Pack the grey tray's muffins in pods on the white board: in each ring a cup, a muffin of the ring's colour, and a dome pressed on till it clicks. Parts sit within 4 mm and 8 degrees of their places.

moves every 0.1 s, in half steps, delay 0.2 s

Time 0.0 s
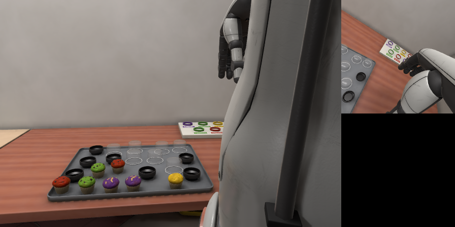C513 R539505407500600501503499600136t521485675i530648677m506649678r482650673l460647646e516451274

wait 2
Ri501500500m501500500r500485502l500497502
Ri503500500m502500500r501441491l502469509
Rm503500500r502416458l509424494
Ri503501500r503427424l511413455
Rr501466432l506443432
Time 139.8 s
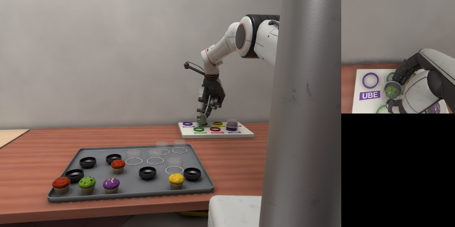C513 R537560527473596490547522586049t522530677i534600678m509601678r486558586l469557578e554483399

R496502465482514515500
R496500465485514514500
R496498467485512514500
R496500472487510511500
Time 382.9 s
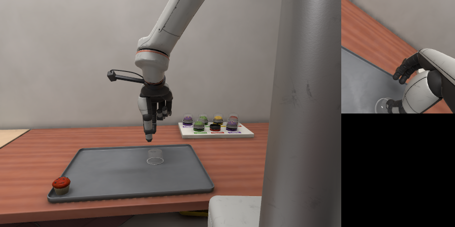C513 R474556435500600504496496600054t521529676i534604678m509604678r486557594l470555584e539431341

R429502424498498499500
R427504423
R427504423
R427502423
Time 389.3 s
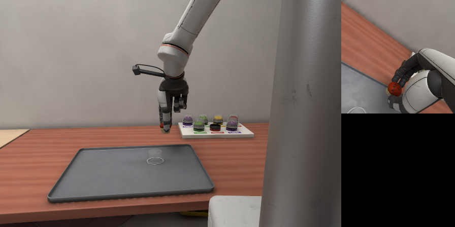C513 R499553460500600503495497600032t522539676i533594678m509592678r486559584l469558576e546433350

R576494576
R575492573
R577492574t500504499i500497499m500498499
R575492573
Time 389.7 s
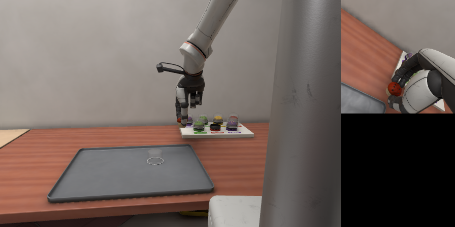C513 R515552477500600503495497600032t522540676i533594678m509592678r486559584l469558576e550436359

R575494573
R577494574t500503500
R575496573
R575500573
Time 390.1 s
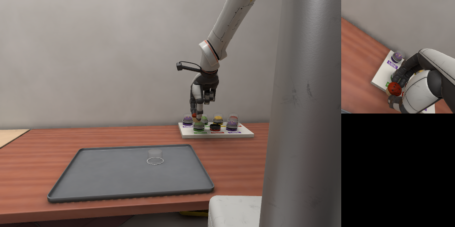C513 R532551494500600503495497600031t522540676i533593678m509591677r486559584l469558576e555442369

R572510571
R562524563
R547534547
R526534523
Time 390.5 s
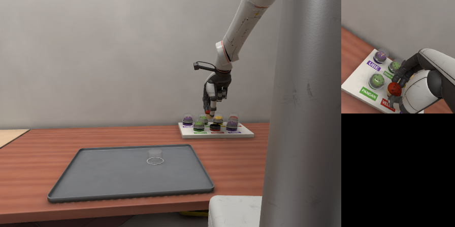C513 R548553510500600503495497600031t521540676i533593678m509591677r486559584l469558576e560452381

R508524507t501504499
hold
hold
hold
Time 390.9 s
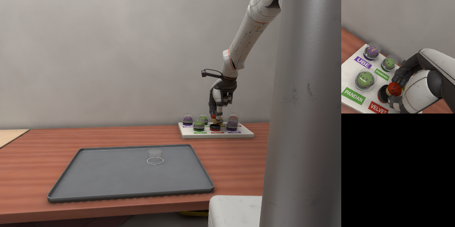C513 R553559515500600503495497600030t522540676i533593678m509591677r486559584l469558576e561456384

hold
hold
hold
R499498495
hold
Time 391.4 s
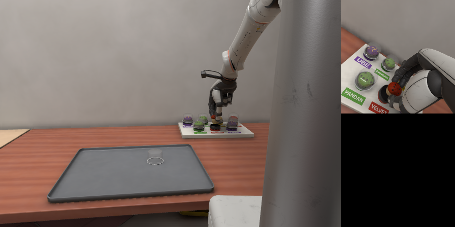C513 R553559515500600504495496600030t522541676i533593678m509591677r486559584l469558576e561456384

hold
hold
R501508498
R504518498
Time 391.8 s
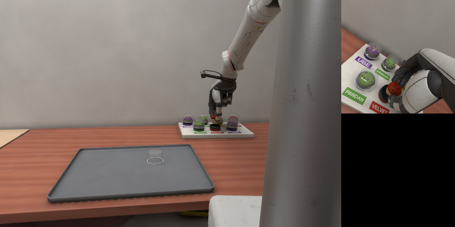C513 R552559515500600504495496600030t522541676i533593678m509591677r486559584l469558576e561456384

R504524498
R501520498
R499518497
R501512498
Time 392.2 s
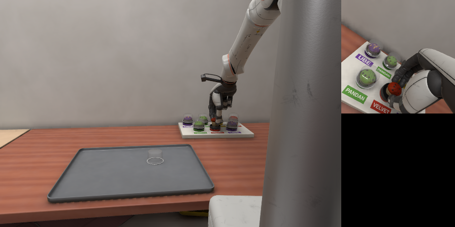C513 R553564515500600503495497600030t522541676i533593678m509591677r486559584l469558576e561458386

R501506498
hold
hold
hold
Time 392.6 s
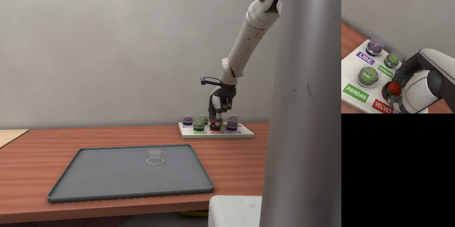C513 R553566515500600504495496600029t522541676i533593678m509591677r486559584l469558576e561458386

hold
R502500497
hold
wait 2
Rt500502500i500499500
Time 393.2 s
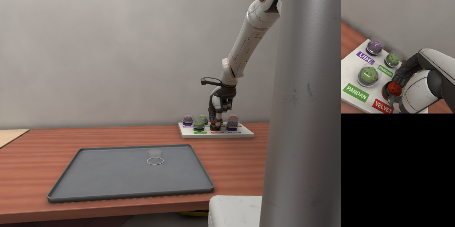C513 R553566515500600504495496600029t522541676i533593678m509591677r486559584l469558576e561458386

Rt500499500i500499500m500500501
Ri500501500m500501500
Rt500498500i500502500m500502500
Rt500498500i500503500m500503500
Rt500497500i500503500m500504500
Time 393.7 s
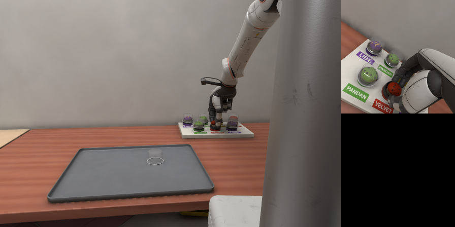C513 R553566515500600504495496600031t522539676i534593678m509591677r486559584l469558576e561458386

Rt500491500i500509500m500512501r500499503l500499502
Rm500515501r500501504l501497504
Rm500514501r500501505l501498504
Rt500497500m500505500r500501504l501498504
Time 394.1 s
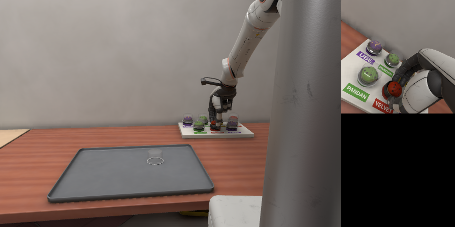C513 R553566515500600504495496600049t522532676i534602678m509602678r486559586l469557578e561458386

Rm500498500l501500502
Rr500499502l500500503
R501488498m500497500r500499502
R501474498l500500502
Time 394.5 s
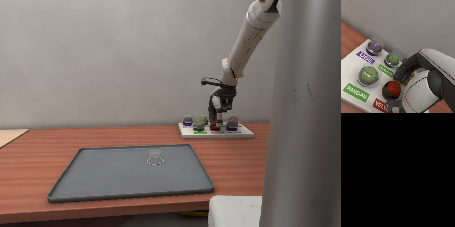C513 R553566515500600504495496600054t521529676i534604678m509606678r486560590l470555582e561458386

R493452491r500499502
R481432477
R462436454r500499501
R443460431r500499501
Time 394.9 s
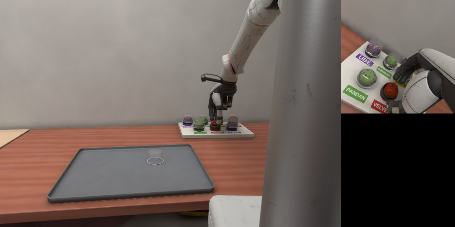C513 R552559513500600504496496600054t521529676i534604678m509605678r486558593l469555584e561453382

R433486418
R429498413
R429504413
R429508413
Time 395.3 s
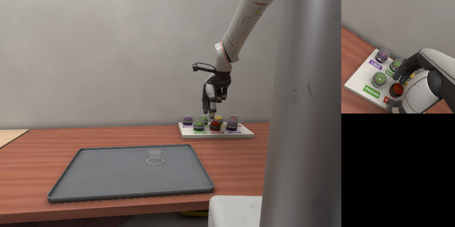C513 R539552499500600505496495600054t521529676i534604678m509604678r486557594l469555584e556442369

R429510413
R427510412
R428510415
R429510413
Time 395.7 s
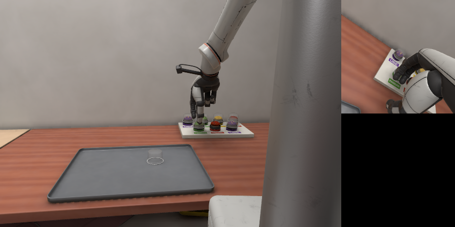C513 R523553480500600505496495600054t521529676i534604678m509604678r486557594l469555584e551435358

R429510413
R427510412
R429512413
R429514413
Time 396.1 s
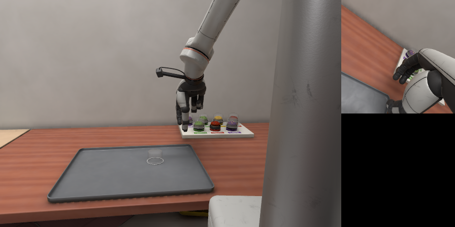C513 R507555461500600505496495600054t521529676i534604678m509604678r486557594l469555584e548432348

R433516418
R437522422
R449526437
R469528458
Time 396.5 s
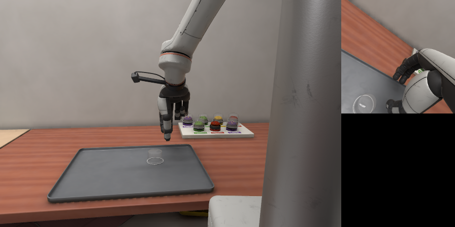C513 R492559443500600504496496600054t521529676i534604678m509604678r486557594l469555584e544430342

R488520481
R497510493499500502500
R501502498500500500500
hold
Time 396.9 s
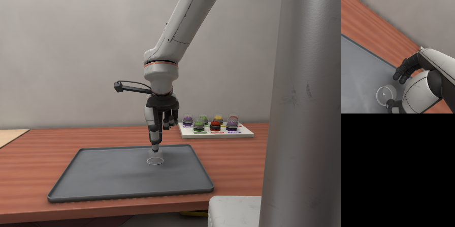C513 R486563436500600504496496600054t522529676i534604678m509604678r486557594l469555584e541431342

hold
hold
hold
R503496499
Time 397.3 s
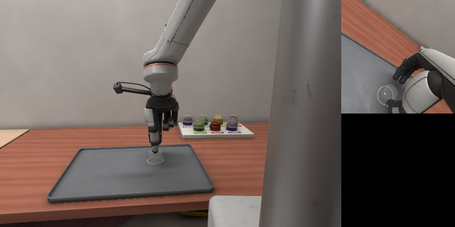C513 R486564435500600504496496600054t522529676i534604678m509604678r486557594l469555584e541431342

hold
R503498499
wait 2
R501508498
R501520498
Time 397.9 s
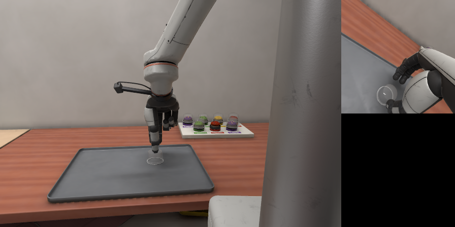C513 R486564436500600504496496600054t522529676i534604678m509604678r486557594l469555584e541431342

R501530498
R501532498
R501528498
R501518498
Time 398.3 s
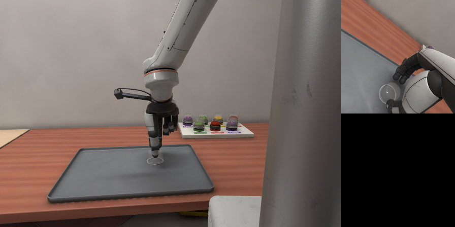C513 R486570436500600504496496600054t522529676i534604678m509604678r486557594l469555584e539433345

R503508499
R503500499
hold
hold
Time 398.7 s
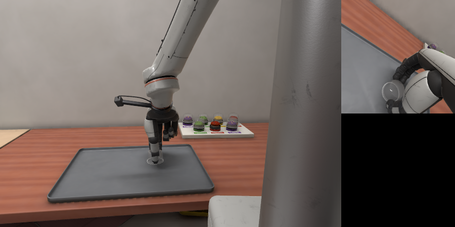C513 R486573436500600504496496600054t522529676i534604678m509604678r486557594l469555584e537434346

Rt500504500i500496500m500495500
hold
Rt500504500i500496500m500495500
Rt500499500i500496500m500495500
Rt500501500i500499500m500499500
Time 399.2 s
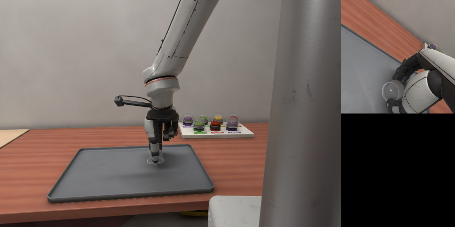C513 R486573436500600504496496600047t522531676i534600678m509600678r486557594l469555584e537434346

Rt500506499i500499500m500498499r500500496l501501497
R501490498t500508499m500500499l501501496
R501476498t500508499i500498500m500498499r500500496
R503454499t500506499i499497499m500497499r500500496l501501496
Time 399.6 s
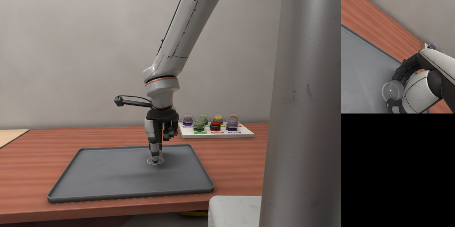C513 R486572436500600504496496600046t521532676i534600678m509599678r486557591l470556582e538433346

R503430502m500496499r500500496
R517420518i499496499r500500496l500501497
R540432543i500497500r500501496l500501497
R558454563
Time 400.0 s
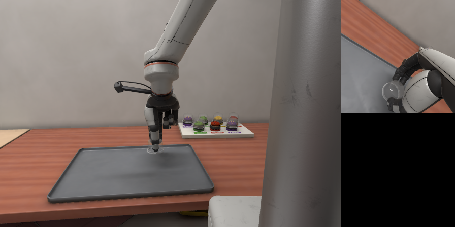C513 R487558437500600504496496600043t521534676i533599678m509599677r486557586l470557578e544430340

R565472574r499501497l500501497
R568484578
R568492578500500500500m499497500r499502498
R570496577
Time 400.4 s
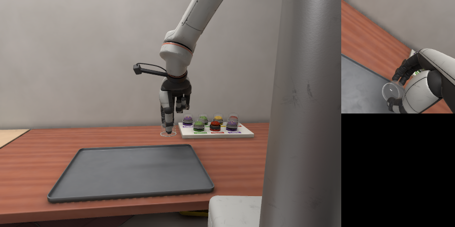C513 R500551453500600503495497600042t521534676i534598678m509598677r486558583l469558574e548430343

R571496580
R571496580
R571494580t501505499i500497499
R572494578
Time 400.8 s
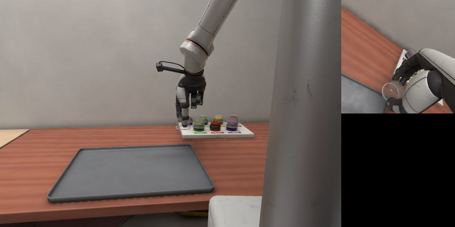C513 R517551473500600503495497600041t521535676i534598678m508597678r486560582l469558574e550433353

R570496577
R569496576
R569496579
R569496579
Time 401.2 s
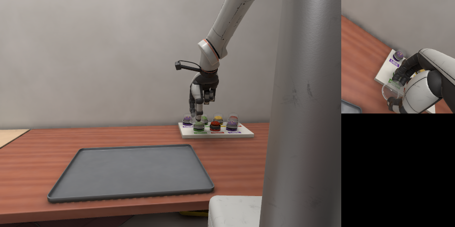C513 R530550488500600503495497600040t522535676i534597678m508597678r486560582l469558574e554439364

R570498577
R569502576
R563510570
R549516555
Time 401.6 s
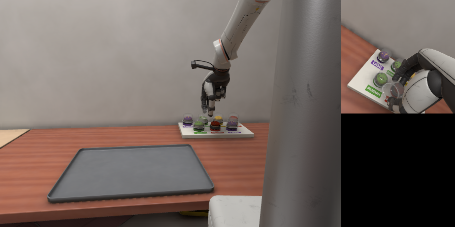C513 R545550506500600503495497600040t522535676i534597677m508597678r486560582l469558574e559448376

R530520532
R513516513
hold
R501500498502500501500
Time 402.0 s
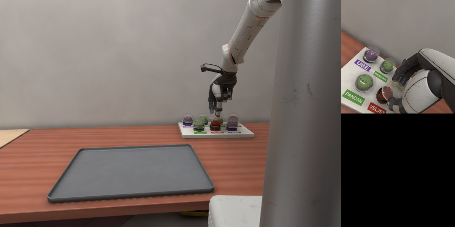C513 R553554515500600503496497600040t522536676i534597677m508597678r486560582l469558574e561455383

hold
hold
hold
Rt500504500m501498499
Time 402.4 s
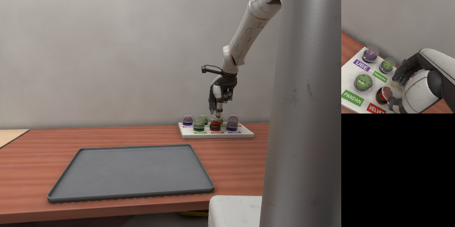C513 R553555515500600504496496600040t522536676i534597677m508597678r486560582l469558574e561455383

R499498497
hold
R499498497
hold
hold
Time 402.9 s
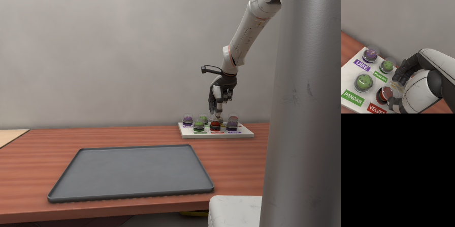C513 R552555515500600504496496600039t522536676i534597677m509596677r486560582l469558574e561454383

hold
R501512498
R503526499
R503532499
R503526499
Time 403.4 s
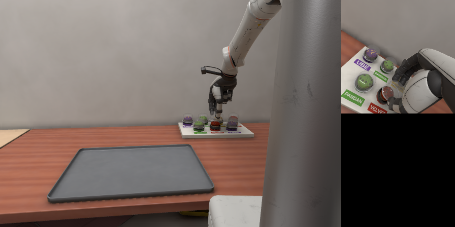C513 R552558515500600503496497600040t522535676i534597677m509596677r486560582l469558574e561456384

R501522498
R501518498
hold
hold
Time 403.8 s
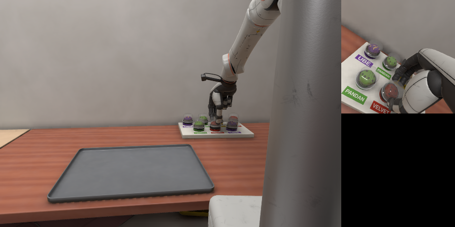C513 R553563515500600504495496600042t521534677i534598678m509597677r486560582l469558574e561457385

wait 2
Rt500504500i499498500m500498500
Rt500501500i500499500m500499500
Rt500499500i500501500m500501500
Rt500499500i500502500m500502500
Rt500498500i500502500m500503500
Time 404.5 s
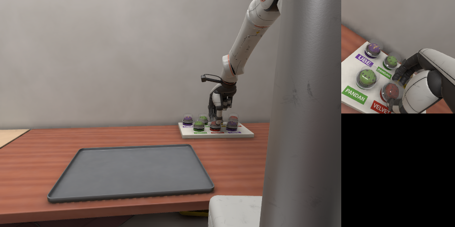C513 R553563515500600504496496600046t521532677i535599678m509598678r486560582l469558574e561458386

Rt500497500i500503500m500503500
hold
Rm500502500r500499503l500499502
Ri499501500
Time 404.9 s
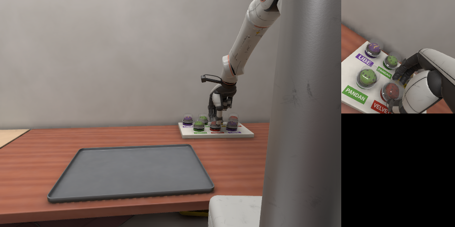C513 R553564515500600504496496600052t521529677i535603678m509602678r486560582l469558574e561458386

Rt500501500r500498509l501498508
R501490498m500501500
R499474497r500499506l500500505
R499460497r500500503l500500502
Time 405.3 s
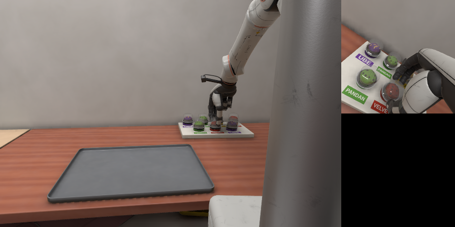C513 R553563515500600504496496600053t521529677i534603678m509603678r486558588l469556579e561457385

R500458496r500500503l500500502
R501468498
R501482498
R501496498l501499501
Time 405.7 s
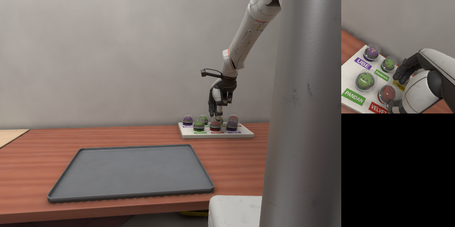C513 R552556515500600504496496600053t521529677i534603678m509604678r486557593l469556583e561455383

hold
hold
Rt500507500i500495500m500494500
Rt500512500i500489500m500488500
Rt500513500i500488500m500488500
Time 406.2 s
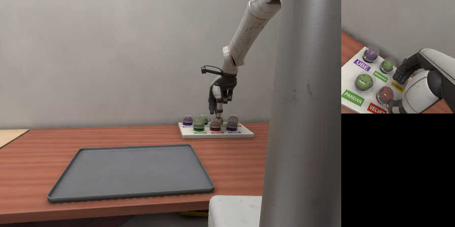C513 R552555515500600504496496600051t521531677i534603678m509603678r486557594l470555585e561455383

Rt500512500i500488500m500487500
Rt500511500i500488500m500488500
Rt500503499i500498500m500497499
Rt501514496i499492498m499493497r500500497l500501497
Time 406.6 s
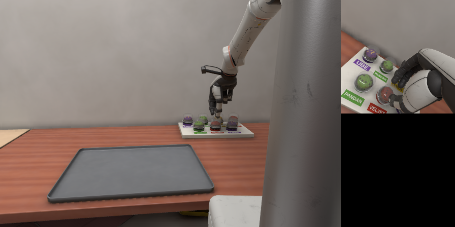C513 R552555515500600504496496600016t521548677i534585678m509584678r486557594l470555585e561455383

Rt500503500i500496500m500497500r500499500l501500500
Rt501509498i499494499m500494499r500500499l500500499
Rt502516494i499491497m500492497r500501497l500500498
Rt500498500i500499500m500500501r500500501l500500501
